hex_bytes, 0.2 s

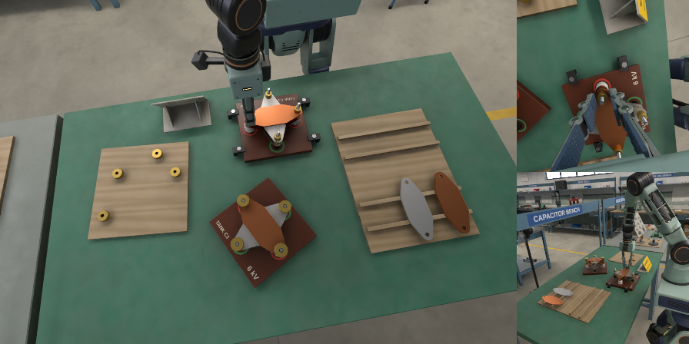R -38 509 333, 0 100 0, -16 0 99, 27. Base. Camera 602, -3 94 33, 100 3 0

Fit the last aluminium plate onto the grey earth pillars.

7FB7FC774800800800CD4800800800
